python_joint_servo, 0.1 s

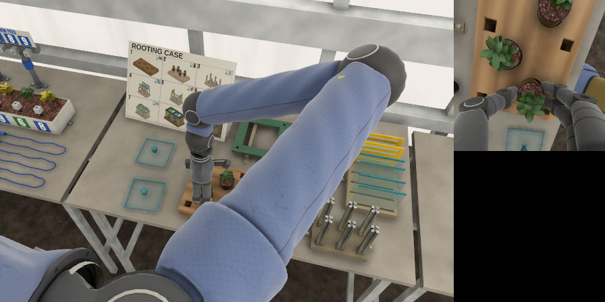R joints 90 25 -123 109 -58 -11 -21, 634 -87 69, 0 0 -100, -98 -20 0, 41, tips 0 -32 176, 15 32 178, -15 32 178. Torso joints 915. Base. Camera 31 -343 1111, 59 17 -79, 27 -96 -1
arm.servo_j([1.566, 0.435, -2.152, 1.901, -1.018, -0.190, -0.358])
arm.gripper.move(0.041)
arm.move_thumb(0.000, -0.032, 0.176)
arm.move_index(0.015, 0.032, 0.178)
arm.move_middle(-0.015, 0.032, 0.178)
torso.move(0.915)
base.move(0.000, 0.000, 0.000)

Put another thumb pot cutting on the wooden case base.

arm.servo_j([1.559, 0.433, -2.154, 1.897, -1.014, -0.197, -0.360])
arm.gripper.move(0.027)
arm.move_thumb(0.000, -0.031, 0.176)
arm.move_index(0.015, 0.031, 0.178)
arm.move_middle(-0.015, 0.031, 0.178)
